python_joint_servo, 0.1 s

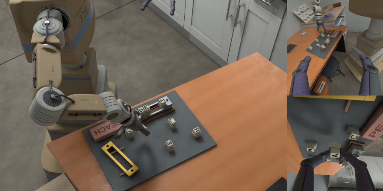R joints 88 86 -115 116 -37 -3 -21, 336 -392 848, 34 33 -88, -70 71 0, 19, tips 0 -18 145, 0 17 146. L joints 84 36 -78 81 -68 44 108, 386 99 1029, -30 -79 -54, -85 48 -23, 126, tips 0 75 146, 0 -74 147. Torso joints 511. Base. Camera 398 -1278 2137, -4 63 -78, 100 4 -2
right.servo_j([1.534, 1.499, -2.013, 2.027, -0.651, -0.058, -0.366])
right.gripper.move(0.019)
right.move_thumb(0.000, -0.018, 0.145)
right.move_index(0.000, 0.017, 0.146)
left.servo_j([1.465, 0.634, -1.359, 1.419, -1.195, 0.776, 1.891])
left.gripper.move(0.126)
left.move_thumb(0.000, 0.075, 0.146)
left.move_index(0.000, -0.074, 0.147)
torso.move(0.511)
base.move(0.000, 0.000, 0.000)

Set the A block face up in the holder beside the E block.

right.servo_j([1.572, 1.405, -1.942, 2.190, -0.748, -0.228, -0.056])
right.gripper.move(0.005)
right.move_thumb(0.000, -0.007, 0.141)
right.move_index(0.000, 0.000, 0.139)
left.servo_j([1.466, 0.633, -1.360, 1.417, -1.195, 0.776, 1.890])
base.move(0.000, 0.000, -0.001)
